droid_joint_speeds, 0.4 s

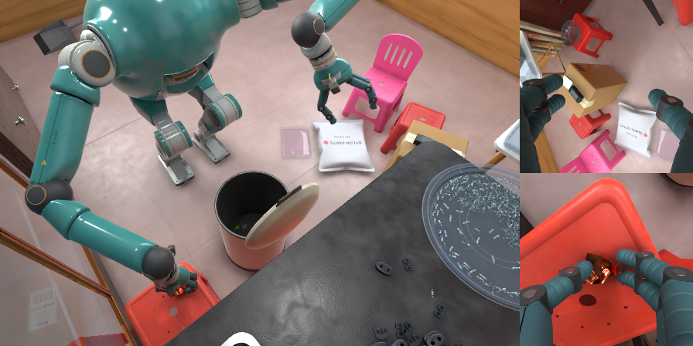R joints 75 65 -38 83 66 -80 -33, 603 -347 307, 0 1 -100, 46 89 1, 23, tips 0 -23 146, 12 18 146, -12 18 146. L joints 149 81 -89 127 -110 95 -54, 605 237 655, 54 28 -79, -48 -67 -57, 88, tips 0 53 146, 12 -52 147, -12 -52 147. Torso joints 72. Camera 913 -301 1242, -43 33 -84, 62 79 0

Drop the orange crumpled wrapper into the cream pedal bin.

[0.00, 0.00, 0.00, 0.00, 0.00, 0.00, 0.00, 0.93, 0.000, 0.013, 0.000, 0.000, -0.014, 0.000, 0.000, -0.014, 0.000, 0.00, 0.00, 0.00, 0.00, 0.00, 0.00, 0.00, 0.30, 0.000, 0.000, 0.000, 0.000, 0.000, 0.000, 0.000, 0.000, 0.000, 0.000]
